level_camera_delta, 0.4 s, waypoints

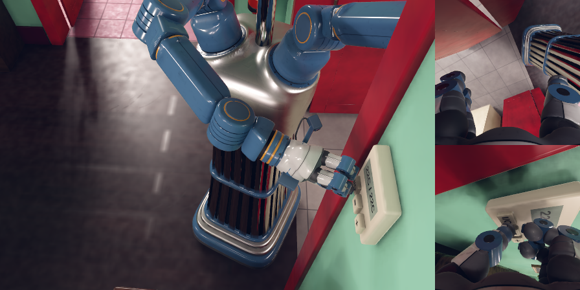R 197 610 323, 87 24 -43, 7 -92 -38, 5, tips 0 0 114, 15 28 95, -15 27 95. L 445 1019 615, 0 100 0, -88 0 47, 115, tips 0 72 116, 15 -71 117, -15 -71 117. Camera 2105, -2 83 56, 100 3 0

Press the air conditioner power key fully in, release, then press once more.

R492500501500500500501t500499501i500500500m500500500 L501500500500500500500
